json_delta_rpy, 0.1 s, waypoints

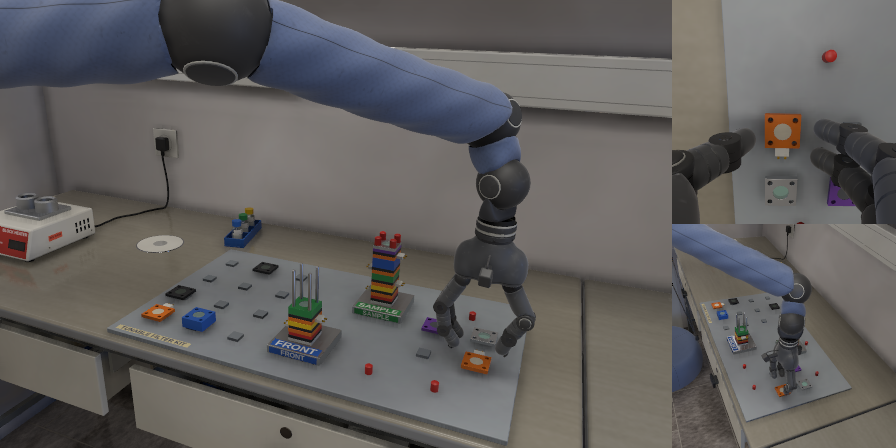R 796 -824 72, -1 2 -100, -38 92 2, 54, tips 0 -39 177, 15 38 178, -15 38 178. Base. Camera 77 -1228 552, 65 68 -34, 73 -68 2

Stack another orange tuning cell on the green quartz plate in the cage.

{"arm": {"position": {"x": 1.3, "y": -1.0, "z": 0.5}, "rotation": {"roll": -0.3, "pitch": -0.3, "yaw": 0.5}, "grip": 0.35, "thumb": {"thumb_x": 0.0, "thumb_y": 0.7, "thumb_z": 0.0}, "index": {"index_x": 0.0, "index_y": 0.2, "index_z": 0.0}, "middle": {"middle_x": 0.0, "middle_y": 0.0, "middle_z": -0.1}}, "base": {"forward": -0.1, "left": -0.1, "turn_left": 0.0}}
